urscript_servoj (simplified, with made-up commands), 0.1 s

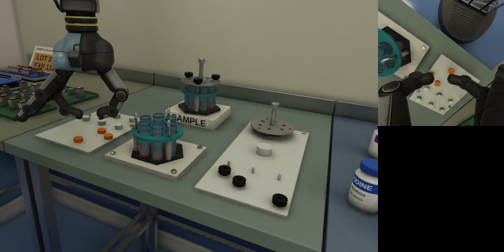R joints 5 80 -13 123 149 25 92, 407 -137 72, -1 0 -100, -32 95 0, 28, tips 0 -27 158, 30 125 157, 0 24 160, -30 123 159. Torso joints 955. Camera -119 -462 295, 91 18 -37, 21 -98 4
servoj([0.0931, 1.3957, -0.2288, 2.1411, 2.5983, 0.4426, 1.6113])
rq_move(209)
set_thumb([0.000, -0.027, 0.158])
set_index([0.030, 0.125, 0.157])
set_middle([0.000, 0.024, 0.160])
set_ring([-0.030, 0.123, 0.159])
set_torso([0.955])

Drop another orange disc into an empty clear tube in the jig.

servoj([-0.0098, 1.4488, -0.2342, 2.1114, 2.6065, 0.4679, 1.7478])
rq_move(208)
set_index([0.030, 0.124, 0.158])
set_ring([-0.030, 0.125, 0.156])
set_torso([0.953])
